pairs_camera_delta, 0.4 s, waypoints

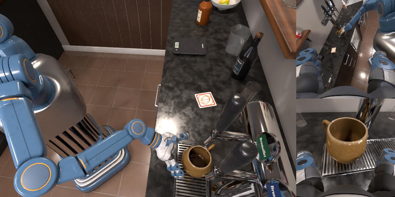R 136 219 669, 85 48 21, -31 79 -53, 115, tips 0 -81 109, 15 80 111, -15 80 112. L -303 -507 643, 45 89 -1, -87 44 23, 115, tips 0 72 116, 15 -71 117, -15 -71 117. Camera 1715, -6 -58 -81

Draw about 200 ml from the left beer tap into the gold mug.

R: position x=-33 y=-18 z=-9 thumb thumb_x=+0 thumb_y=+1 thumb_z=+0 index index_x=+0 index_y=-1 index_z=+0 middle middle_x=+0 middle_y=+0 middle_z=+0 | L: position x=+0 y=+0 z=+0 rotation rx=+0.0 ry=+0.0 rz=-0.1
